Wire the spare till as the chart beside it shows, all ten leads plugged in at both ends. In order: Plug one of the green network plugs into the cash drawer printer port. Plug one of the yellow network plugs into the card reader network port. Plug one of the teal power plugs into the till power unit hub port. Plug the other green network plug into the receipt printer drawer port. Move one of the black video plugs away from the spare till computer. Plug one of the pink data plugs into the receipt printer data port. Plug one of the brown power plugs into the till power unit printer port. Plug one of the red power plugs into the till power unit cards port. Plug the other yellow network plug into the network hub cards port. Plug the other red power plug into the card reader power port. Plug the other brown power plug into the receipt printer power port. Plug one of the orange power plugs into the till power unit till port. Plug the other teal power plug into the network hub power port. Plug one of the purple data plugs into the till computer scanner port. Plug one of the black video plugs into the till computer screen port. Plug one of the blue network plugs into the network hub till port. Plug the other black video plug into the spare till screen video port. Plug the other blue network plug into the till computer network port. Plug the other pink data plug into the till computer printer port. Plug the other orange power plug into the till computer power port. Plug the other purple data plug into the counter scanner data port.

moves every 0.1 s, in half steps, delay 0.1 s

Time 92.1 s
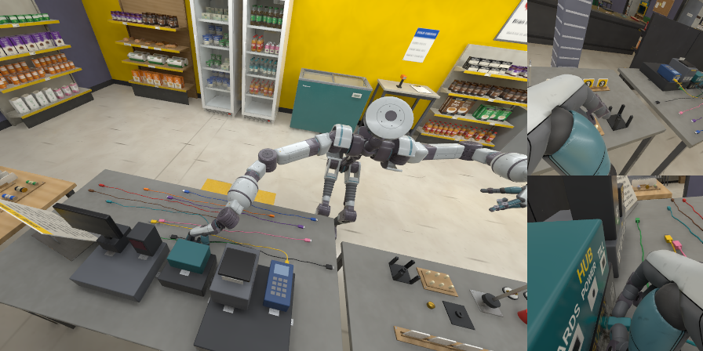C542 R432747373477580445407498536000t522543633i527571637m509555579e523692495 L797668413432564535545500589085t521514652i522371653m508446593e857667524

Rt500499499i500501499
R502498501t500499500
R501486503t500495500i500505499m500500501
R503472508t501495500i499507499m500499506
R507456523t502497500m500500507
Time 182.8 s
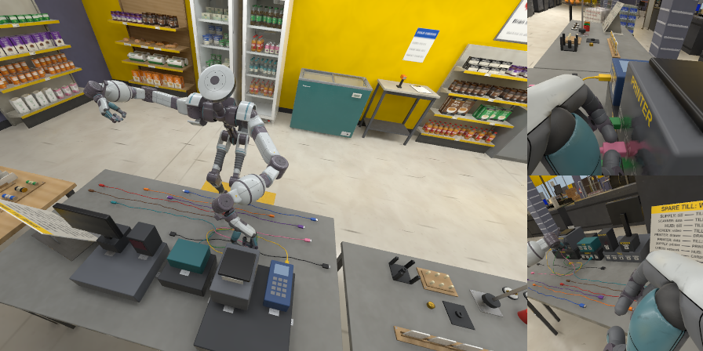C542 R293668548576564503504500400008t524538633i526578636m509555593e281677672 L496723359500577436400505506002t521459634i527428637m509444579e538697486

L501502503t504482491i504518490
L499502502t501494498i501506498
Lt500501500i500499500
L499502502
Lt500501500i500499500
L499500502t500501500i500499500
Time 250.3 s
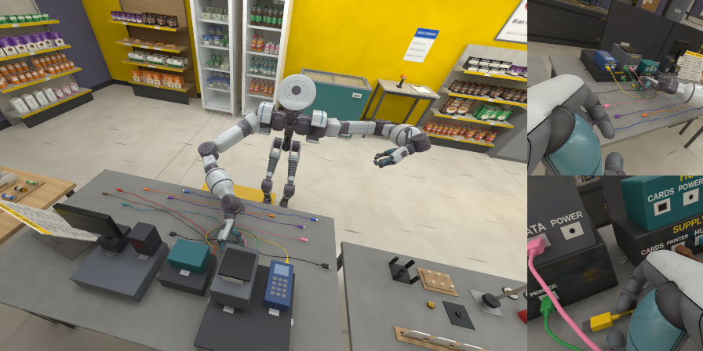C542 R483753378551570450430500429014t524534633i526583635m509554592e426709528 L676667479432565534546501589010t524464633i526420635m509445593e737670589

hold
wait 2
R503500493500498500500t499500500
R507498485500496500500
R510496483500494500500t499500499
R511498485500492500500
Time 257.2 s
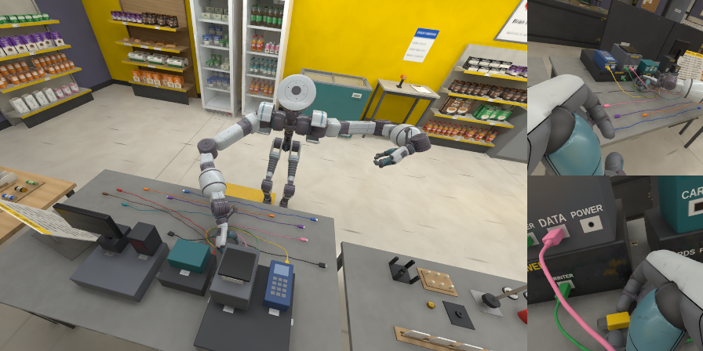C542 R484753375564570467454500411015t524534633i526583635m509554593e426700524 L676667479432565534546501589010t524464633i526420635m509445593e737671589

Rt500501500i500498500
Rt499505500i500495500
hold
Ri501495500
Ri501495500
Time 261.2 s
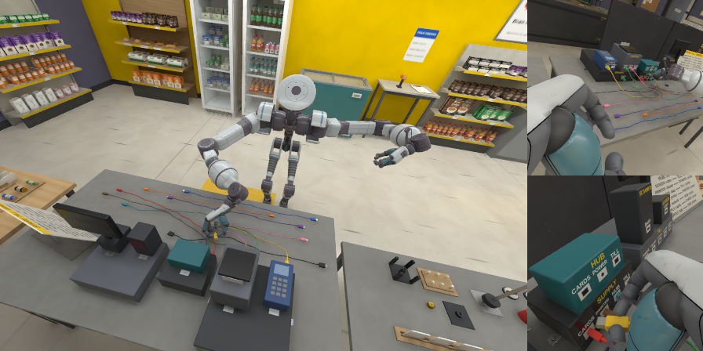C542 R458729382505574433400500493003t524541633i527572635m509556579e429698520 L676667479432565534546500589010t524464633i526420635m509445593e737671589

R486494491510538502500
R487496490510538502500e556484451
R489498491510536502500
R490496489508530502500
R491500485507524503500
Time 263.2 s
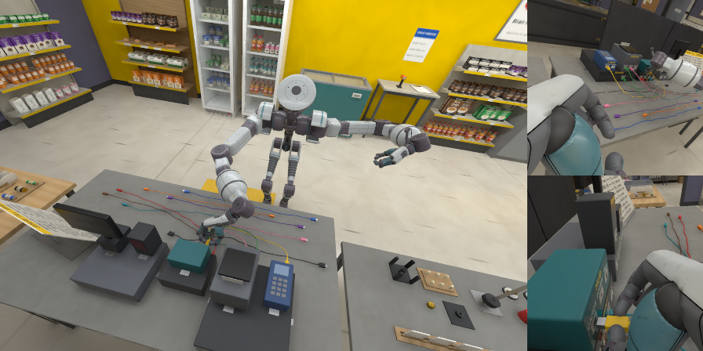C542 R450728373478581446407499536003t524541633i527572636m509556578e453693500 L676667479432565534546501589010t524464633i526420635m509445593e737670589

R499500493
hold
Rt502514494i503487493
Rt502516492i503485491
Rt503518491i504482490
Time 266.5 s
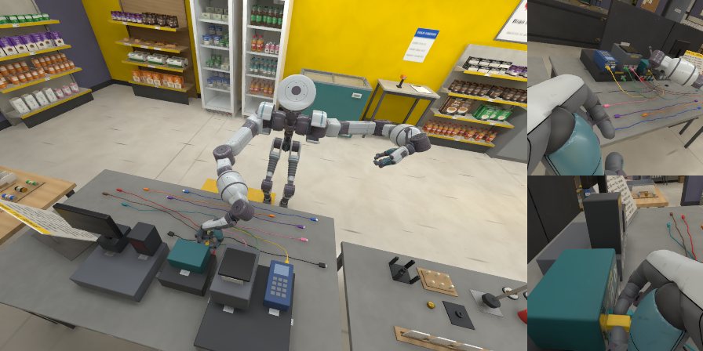C542 R450728369478581446407499536006t522539633i526576637m509556578e457692497 L676667479432565534546501589010t524464633i526420635m509445593e737671589

R508456521t501498500i499506498m500499507
R511450543t502500500i500502499m500500507
R514454570i500499500m500500507e441490537
R512460594500498500500m500500506e425492549
R503464609501490498500m500499505e404498570
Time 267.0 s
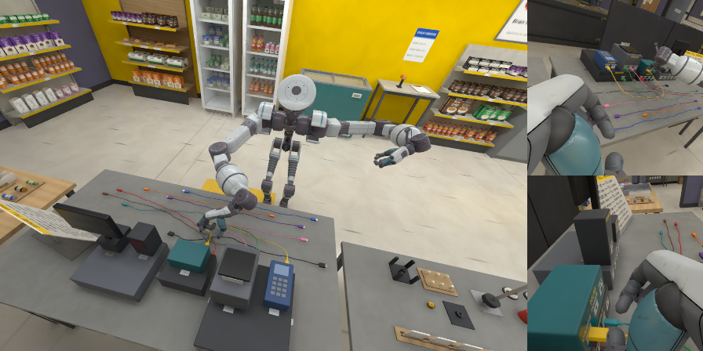C542 R453717379478581445407499536011t524536633i526580635m509555589e450690501 L676667479432565534545501589010t524464633i526420635m509445593e737671589

R489468614501480498500e391500589
R473470606500470496500e386500604
R463472595498464495500e389498616
R457476588498460495500e398496622
R457476584498458495500e405492630
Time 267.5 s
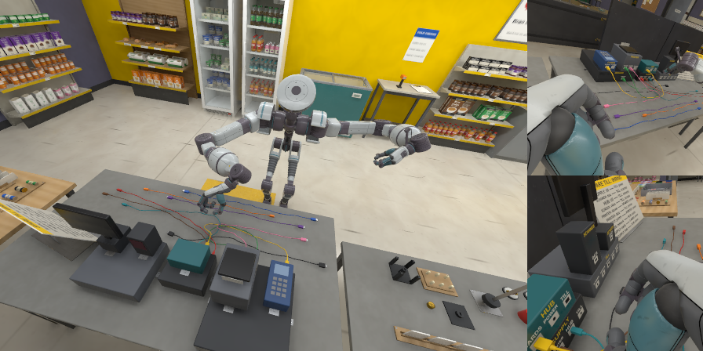C542 R449709405492579440401501514010t524536633i526580635m509554592e424689524 L676667479432565534545501589010t524464633i526420635m509445593e737671589

R457478584496458494500e413490636
R457474584496458494500e421486642
R457476584496458494500e431484646
R456474581496458494500e440480649
R456476581496458494500e451476649
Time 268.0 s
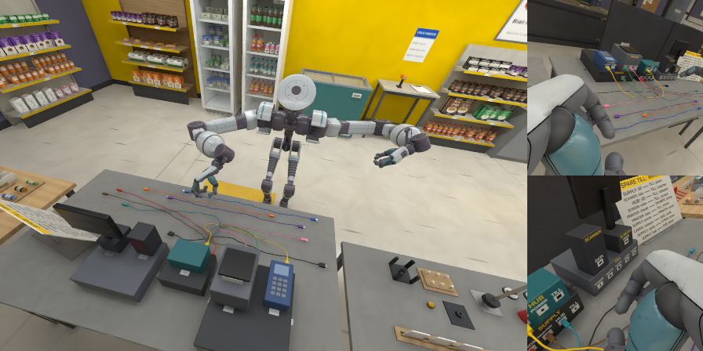C542 R439702428519577439403504475010t524536633i526580635m509554592e400685565 L676667479432565534545501589010t524464633i526420635m509445593e737671589

R456474581496458494500
R457476584496456494500
R458474582496456494500
R456474581494458493500
R457474579494458493500
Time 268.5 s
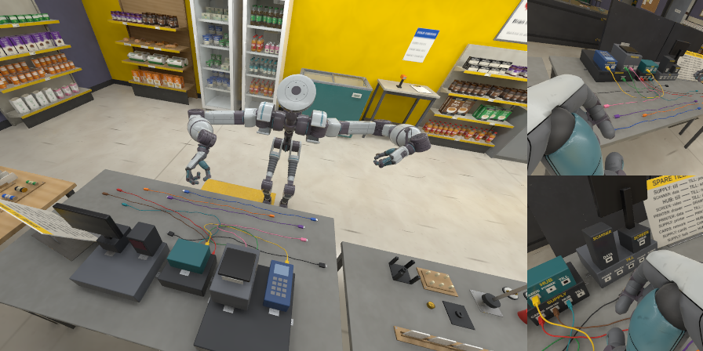C542 R431696446540574447417506445010t524536633i526580635m509554592e395680593 L676667479432565534545501589010t524464633i526420635m509445593e737671589

R454476580494458493500
R455472578494458495500
R455472578495458496500
R458474577496458494500
R458474577496458494500
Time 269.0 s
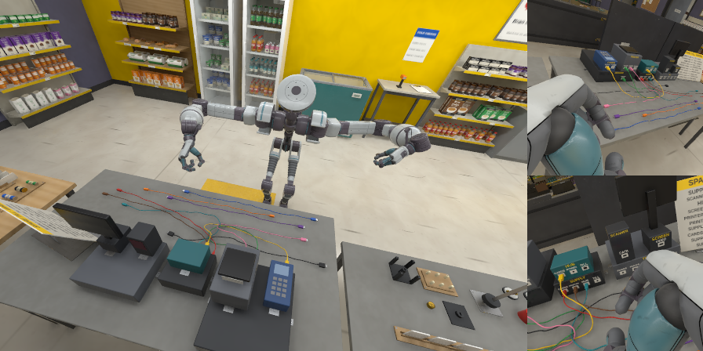C542 R422690467559571462441505419010t524536633i526580635m509554592e396673620 L676667479432565534545501589010t524464633i526420635m509445593e737671589

R456474577494458493500
R456472577494458493500
R459474576496458494500
R460474576495458496500
R461474575495458496500e499508502
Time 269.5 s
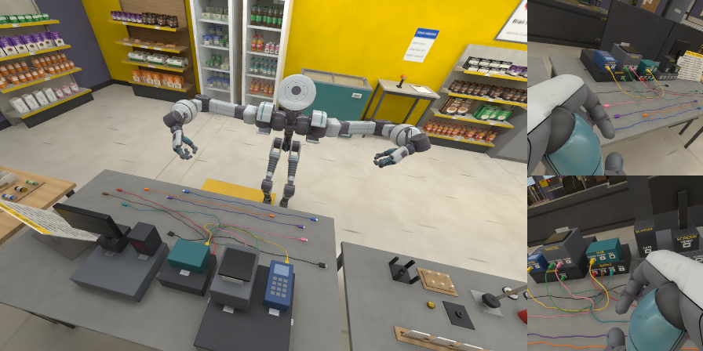C542 R413683487572567482473503404010t524536633i526580635m509554592e398669632 L676667479432565534545501589010t524464633i526420635m509445593e737671589

R461474570496460494500
R466476564498464495500
R473484549500470496500
R481488536499478497500
R490494517
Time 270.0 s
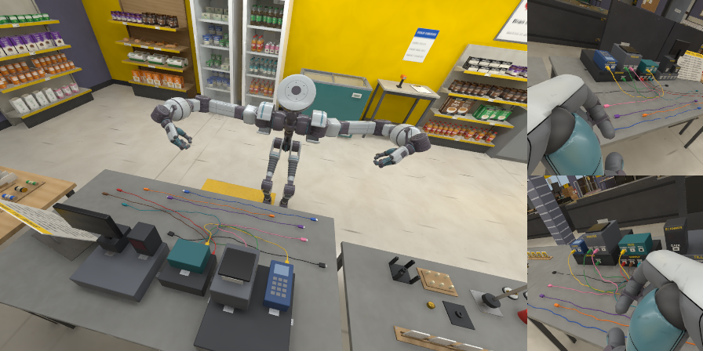C542 R405677504576565502503500400010t524536633i526580635m509554592e398670632 L676667479432565534545501589010t524464633i526420635m509445593e737670589

R497498507500494500500
hold
hold
R498500499
B500499500
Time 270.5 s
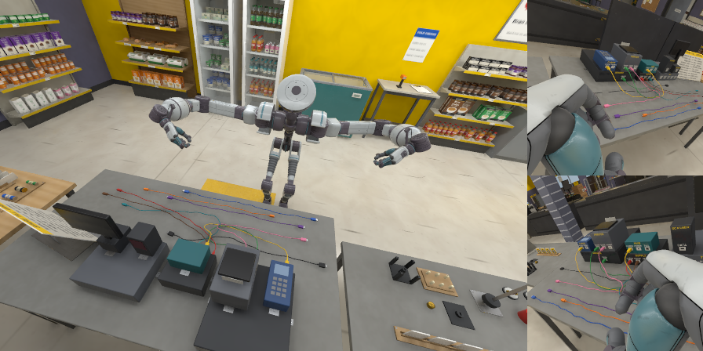C542 R405677505576565504506500400010t524536633i526580635m509554592e398670631 L676667479432565534546501589010t524464633i526420635m509445593e737670589

B500498500
B501496500
B501493500
B502490500
B502488500
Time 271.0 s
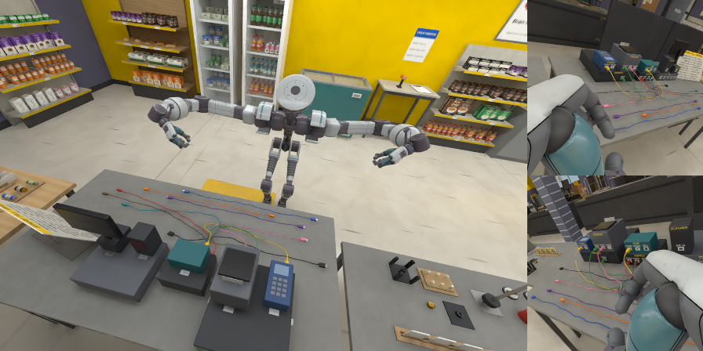C542 R403677505576565504506500400010t524536633i526580635m509554592e397670631 L674667479432565534546501589010t524464633i526420635m509445593e736670589

B502486500
B502484500
B503481499
B504479499
B504477500
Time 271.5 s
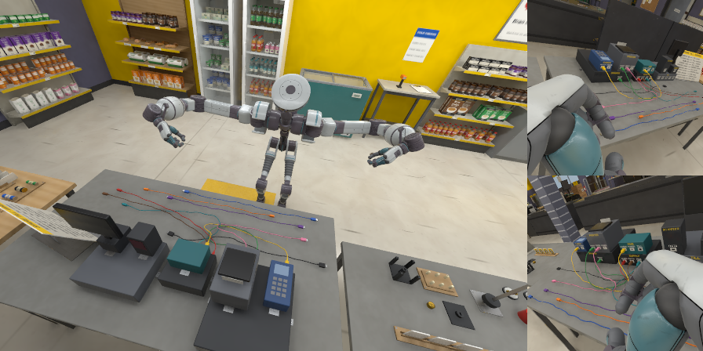C542 R395677506576565504506500400010t524536633i526580635m509554592e389670631 L666667480432565534546501589010t524464633i526420635m509445593e728670590

B504475500
B504473500
B505471499
B505469500
B505467499
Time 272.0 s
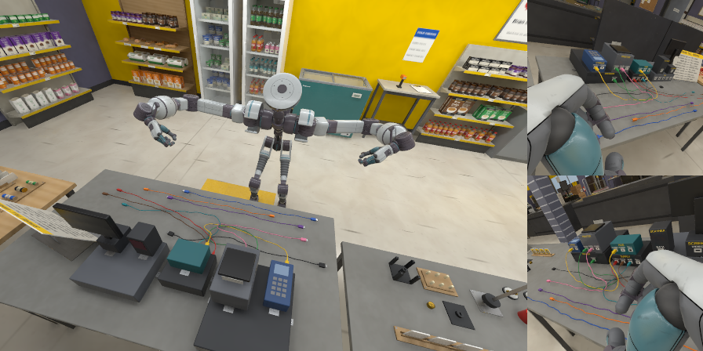C542 R381677507576565504506500400010t524536633i526580635m509554592e376670632 L652667480432565535546501589010t524464633i526420635m509445593e715670590

B505466500
B506465499
B506463500
R500500500 B506462499
B506461500
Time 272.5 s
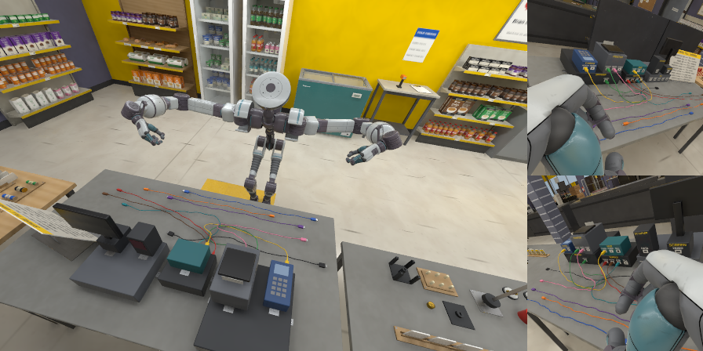C542 R363677508576565504505500400010t524536633i526580635m509554592e358670633 L634667481432565535546501589010t524464633i526420635m509445593e697670590

B507460499
B507458499
B507458499
B507457500
B507457500
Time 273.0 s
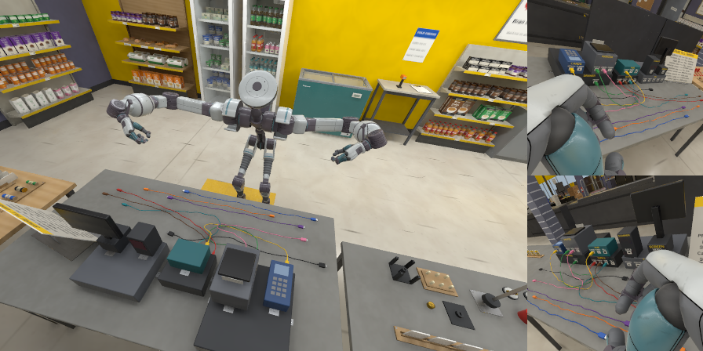C542 R339677510576565504505500400010t524536633i526580635m509554592e333670635 L610667482432565535546501589010t524464633i526420635m509445593e672670591

B507457499
B507457499
B507456499
B507456500
B507457500
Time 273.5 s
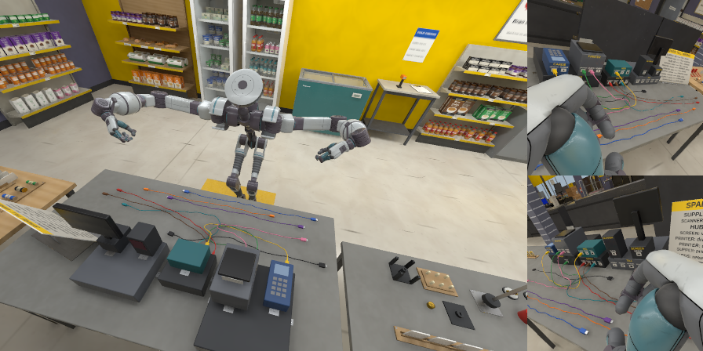C542 R317677511576565504505500400010t524536633i526580635m509554592e311670637 L587667483432565535546501589010t524464633i526420635m509445593e650670592

B507457500
B507458499
B506458499
B506459499
B506460500
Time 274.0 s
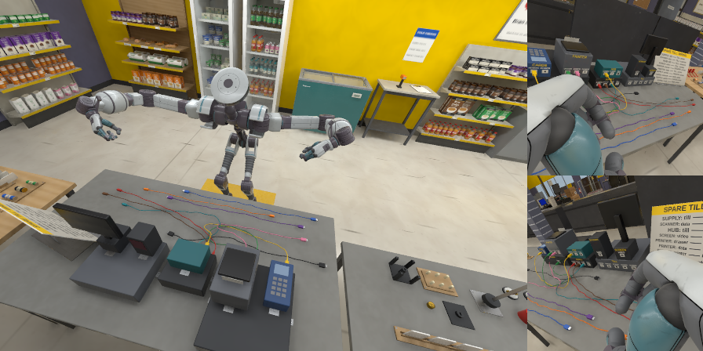C542 R297677513576565504505500400010t524536633i526580635m509554592e294670638 L568667484432565535546500589010t524464633i526420635m509445593e632670593

B507461499
B506462499
B506463499
B506465500
B506466500
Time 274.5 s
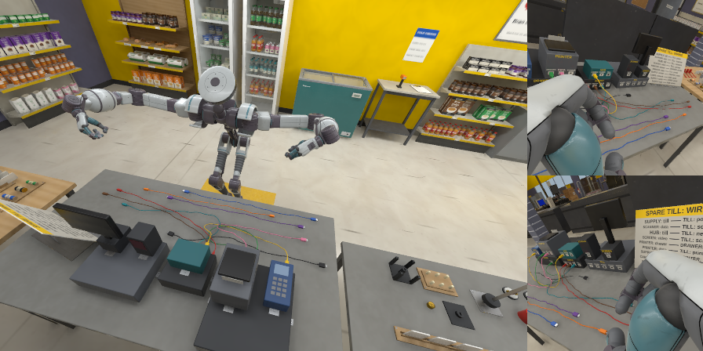C542 R275677514576565503505500400010t524536633i526580635m509554592e270670640 L546667485432565535547501588010t524464633i526420635m509445593e609670594

B505468500
B505470500
B504472499
B504473499
B504475499
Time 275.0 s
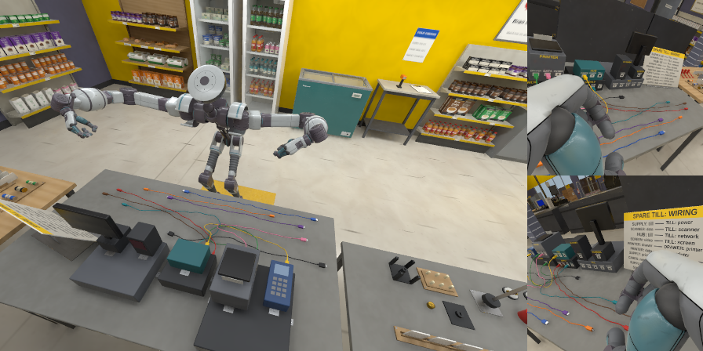C542 R261677515576565503504500400010t524536633i526580635m509554592e258670641 L532667485432565535547500588010t524464633i526420635m509445593e596670595

B504477500
B503480500
B503482500
B503484500
B502486500
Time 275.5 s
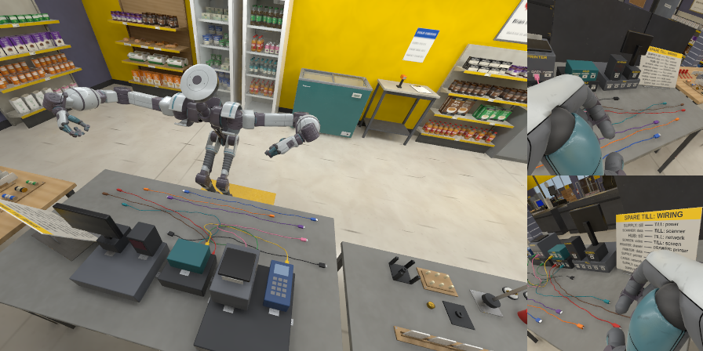C542 R249677516576565503504500400010t524536633i526580635m509554592e245670642 L520667486432565535547501588010t524464633i526420635m509445593e583670595

B502489500
B501491500
B501494500
B500496500
hold
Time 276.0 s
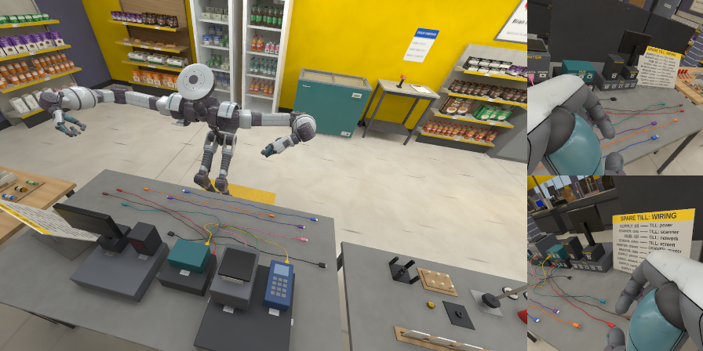C542 R245677517576565503504500400010t524536633i526580635m509554592e241670642 L516667486432565535547501588010t524464633i526420635m509445593e579670595

hold
hold
hold
L497502497
L493504492503500499500
L489510486503498497500
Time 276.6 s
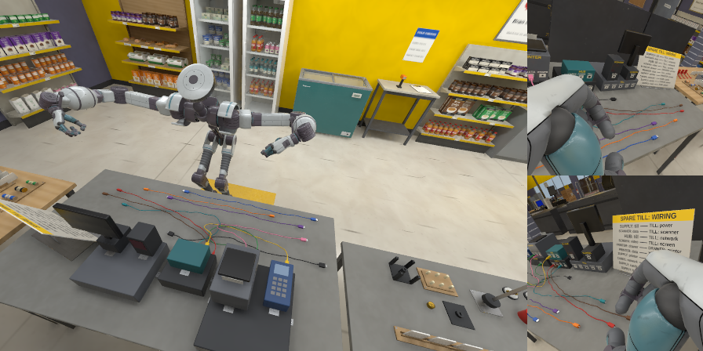C542 R245677517576565503504500400010t524536633i526580635m509554592e240670642 L516667486432565535547500588010t524464633i526420635m509445593e579670595

L486514483506498496500e501502478
L481516478506498496500e502508472
L476518471506498496500e502506468
L471522467509496495500e501502461
L467528463510496493500e499504453
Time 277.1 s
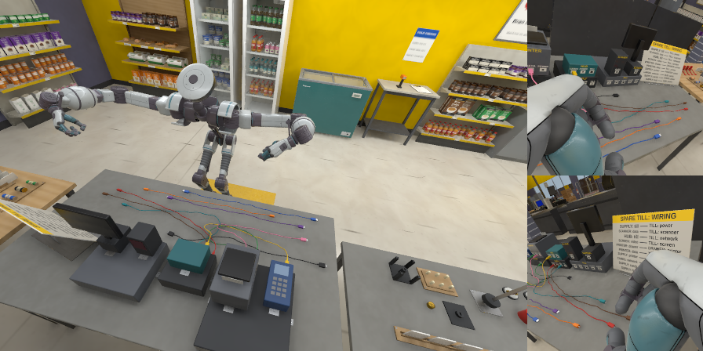C542 R245677517576565503504500400010t524536633i526580635m509554592e240670642 L512670482434565538546495589010t524464633i526420635m509445593e579671590

L461528460510496492500e499508449
L456530456510496492500
L451532453510494492500
L446538451511492490500
L440536448509492489500e493508433
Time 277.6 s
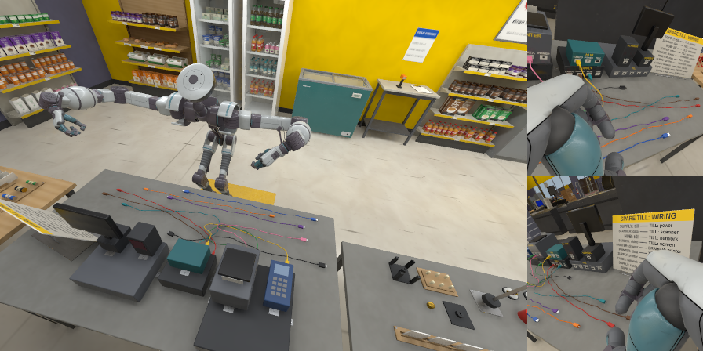C542 R245677517576565503504500400010t524536633i526580635m509554592e240670642 L502678471436565542542483589010t524464633i526420635m509445593e579672576

L435538446510492487500
L429538443509492486500
L422540444509490486500
L418540445506490487500
L412540446506490487500
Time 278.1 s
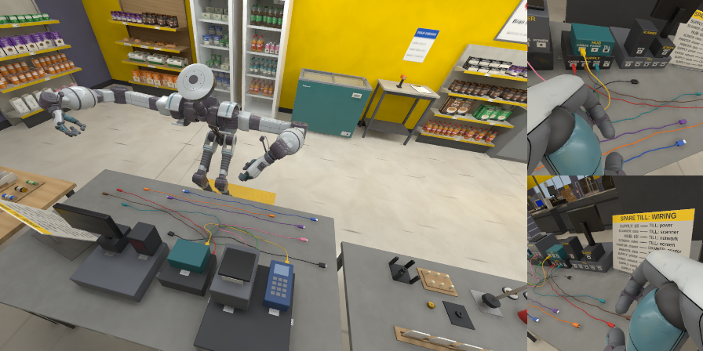C542 R245677517576565503504500400010t524536633i526580635m509554592e240670642 L485688458441567544533471590010t524464633i526420635m509445593e575673557

L406540446504490486500
Re501500498 L401540448502490486500e464496411
L396536448500488487500e462492414
L392532453499488488500e458490415
L386534456496488489500
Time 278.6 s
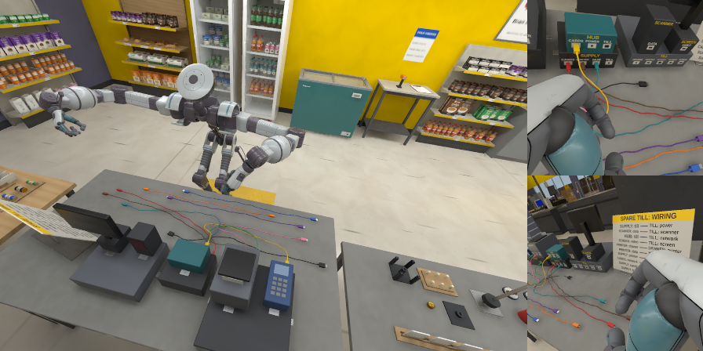C542 R245677516576565503504500400010t524536633i526580635m509554592e240670642 L461697444445572542522463590010t524464633i526420635m509445593e567673534

L382530459494490489500
L378528464493490490500e441492413
L375526469493490492500e435492415
L373524475489490495500e435488422
L372522481488492497500e431490424
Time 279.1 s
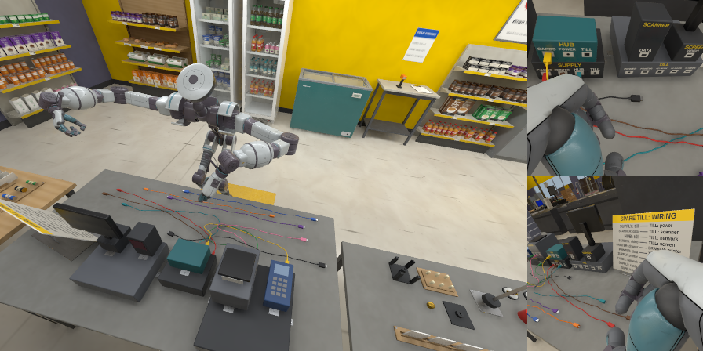C542 R245677517576565503504500400010t524536633i526580635m509554592e240670642 L431705434448578536511465593010t524464633i526420635m509445593e552671512

L370518486487492499500e426488426
L368514494487494500500e421490428
L368512501486496502500e422488435
L369510508486496502500e417484437
L371506513487498505500e418488443
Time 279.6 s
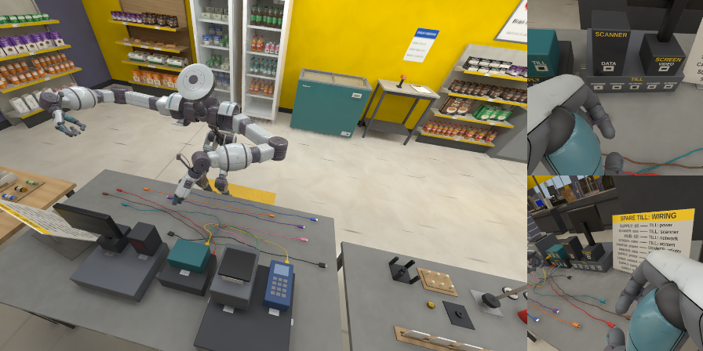C542 R245677517576565503504500400010t524536633i526580635m509554592e240670642 L398710430448581525505474596010t524464633i526420635m509445593e533668493

L372508520486498507500e419492447
L375502524485500509500e418484453
L379504533488502508500e416484457
L384502537490502508500e416486462
L389502541491504511500e423492467
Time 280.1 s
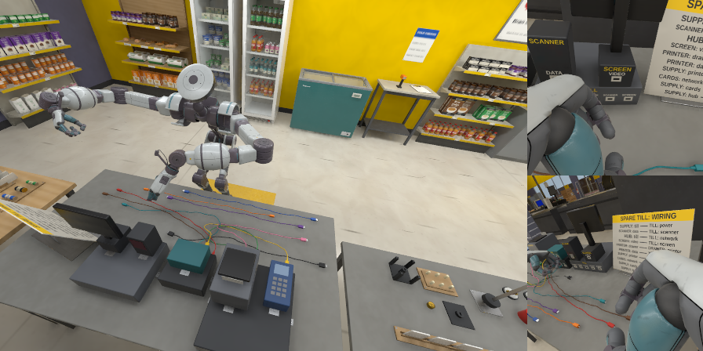C542 R245677517576565503504500400010t524536633i526580635m509554592e240671642 L366711435444581516506485599010t524464633i526420635m509445593e512664480

L394500544491504511500e427490471
L401504547491506511500e426492475
L407500550492506512500e430488479
L415500551493506510500e433488482
L424502551495506511500e440490486
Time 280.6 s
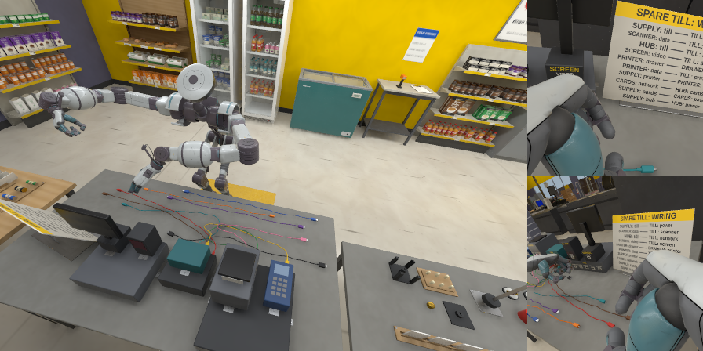C542 R245677517576565503504500400010t524536633i526580635m509554592e240671642 L340711446437577513512493599010t524464633i526420635m509445593e492661473

L429500549495506511500e441490488
L437502546496506509500e450494490
L442502546497508507500e453494492
L450500541498506508500e454496494
L458500538499506506500e462494496
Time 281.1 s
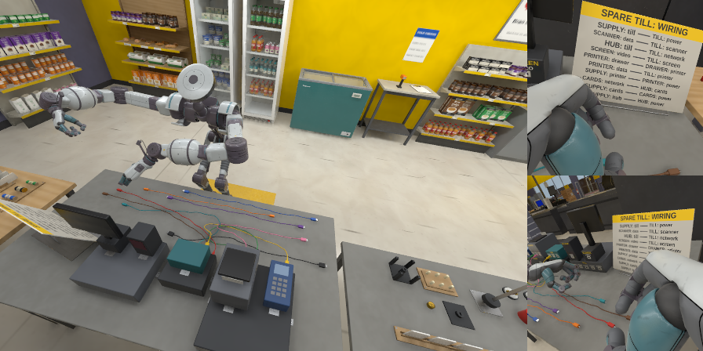C542 R245677517576565503504500400010t524536633i526580635m509554592e240671642 L322712459433573514518498598010t524464633i526420635m509445593e477659470

L465502532498504504500e471498496
L472502527498504504500e475498497
L477500520500504504500e478498499
L487502514e485500500
L491500509e494498499
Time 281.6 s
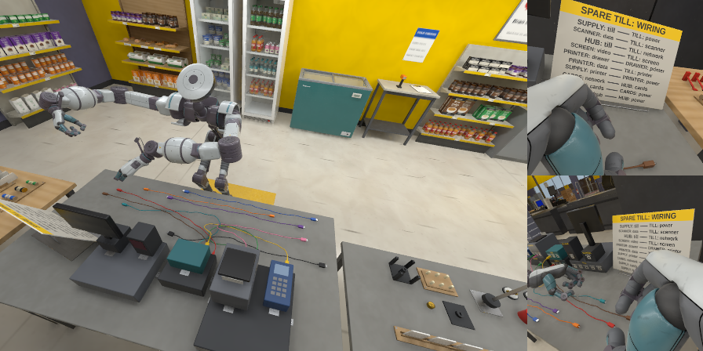C542 R245677517576565503504500400010t524536633i526580635m509554592e240670642 L313712467430570516522500598010t524464633i526420635m509445593e470658469

hold
hold
hold
hold
L499504506497494501500t500501500i500498500
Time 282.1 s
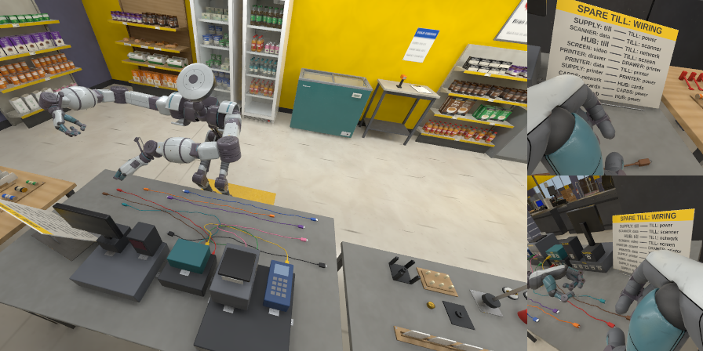C542 R245677517576565503504500400010t524536633i526580635m509554592e240670642 L312712468430570516522499598010t524464633i526420635m509445593e469658469

L499512511497486501500
L496538514i500499500e478534494
L490564507500494500500e477546494
L486584502e477556494
L485582500e480562495
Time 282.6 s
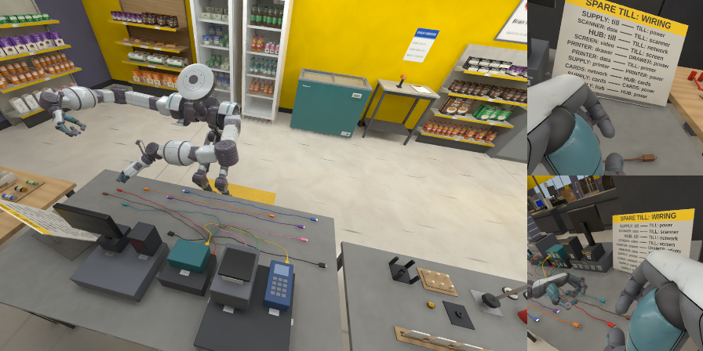C542 R245677517576565503504500400010t524536633i526580635m509554592e240671642 L311721470429570511516501599012t524465633i526419635m509445593e465664468

L488584503e484566497
L489580506e483562499
L489566504e485550500
L491550500e487534500
L496528500e496522500
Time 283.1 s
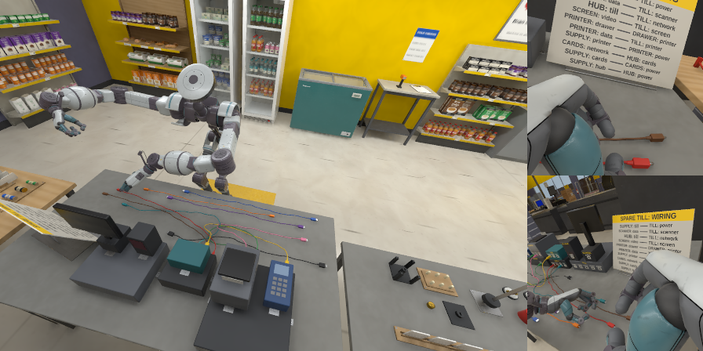C542 R245677517576565503504500400010t524536633i526580635m509554592e240671642 L308740470429569511516501599012t524465633i526419635m509445593e460678468

Le500510500
hold
hold
hold
L481510502500502500500
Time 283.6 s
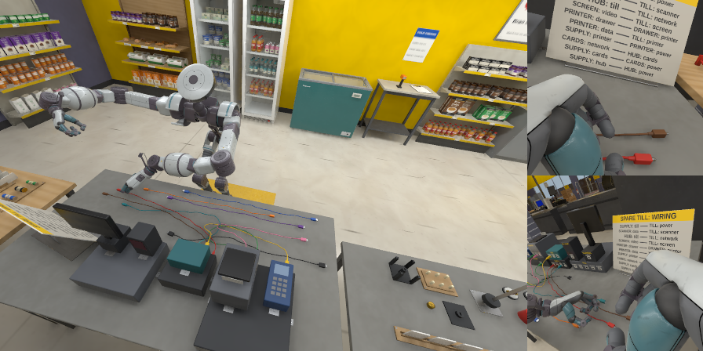C542 R245677517576565503504500400010t524536633i526580635m509554592e240671642 L307742470429569511516501599012t524465633i526419635m509445593e460681468

L461518504500504500500e464512501
L444526507500506500500e448514503
L440526506500506500500e446516504
L448532507e449524505
L462532507500502500500e460526506
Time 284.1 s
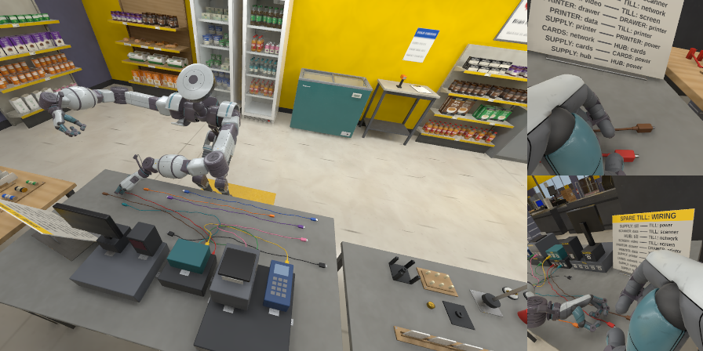C542 R245677517576565503504500400010t524536633i526580635m509554592e240671642 L296747471430570514520500598012t524465633i526419635m509445593e450684468

L476528504499502502500e478526505
L488524503e488520503
L496516500e495512502
Le497504501
hold
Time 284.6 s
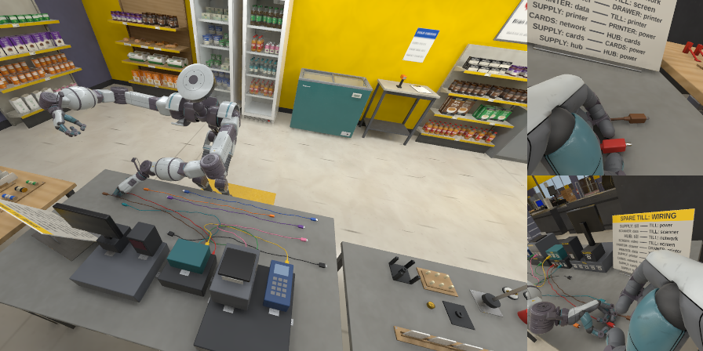C542 R245677517576565503504500400010t524536633i526580635m509554592e240671642 L292753472429569515521501598012t524465633i526419635m509446592e445689469

hold
L500502500
Lt500497500i500503500
Lt500495500i500505500
hold
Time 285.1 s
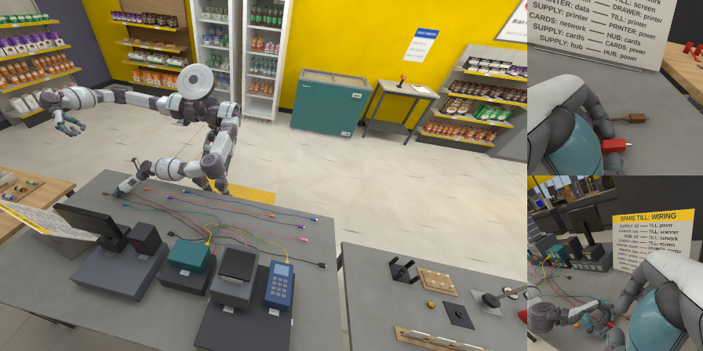C542 R245677517576565503504500400010t524536633i526580635m509554592e240671642 L292753472429569514521501598008t524462633i526421635m509446592e444689469

Li500505500
Li500505500
Lt500499500i500505500
Lt500497500i500505500
Lt500496500i500501500
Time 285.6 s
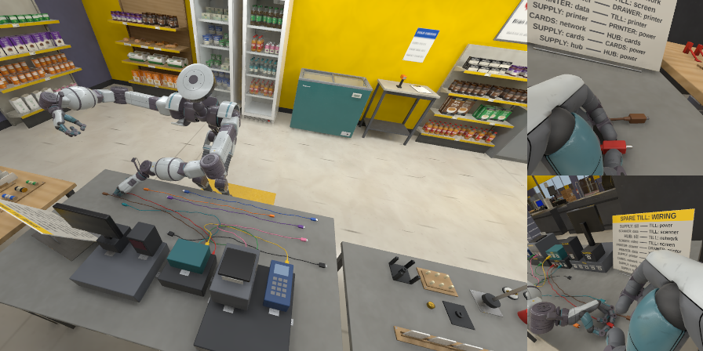C542 R245677517576565503504500400010t524536633i526580635m509554592e240671642 L292753472429569514521501598002t524459633i527428636m509446592e444689469

Lt501496498i501505497
Lt502487493i503514492m500500497
Lt503479488i505522487m500501496
Lt503478488i504521487m500500496
L500490500t502482491i503518490m500500496
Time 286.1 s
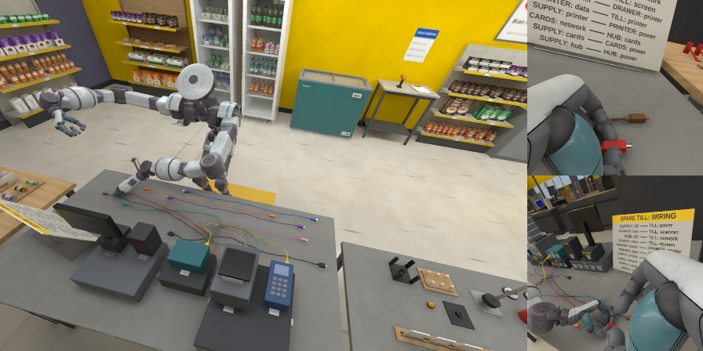C542 R245677517576565503504500400010t524536633i526580635m509554592e240671642 L292753472429569514521501598000t524457633i527429635m509446589e444689469

L500470500t502483491i503517490m500500496
L502450496t501487494i501514493m500500496e502462496
L502436490500496500500t501489495i500511494m500500496e504450495
L506432472501490498500m500500496e506450496
L511430448501482498500m500500496e508454497
